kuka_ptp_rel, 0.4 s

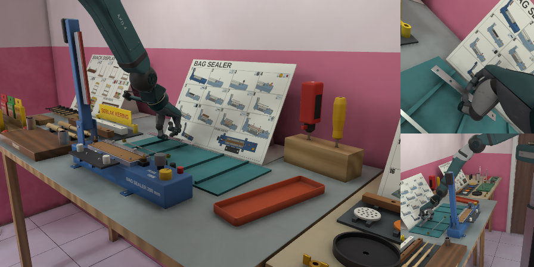R joints 41 101 47 -5 3, 569 -420 829, 3 2 -100, 72 -69 0, 4, tips 18 32 107, 19 59 108, 7 45 64. Torso joints 936. Base. Camera -499 -459 1138, 96 -5 -26, -6 -100 -1

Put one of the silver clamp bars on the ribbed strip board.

PTP_REL {A1 -0.01, A2 3.53, A3 -5.06, A4 1.52, A5 0.01}
GRIP(0.0)
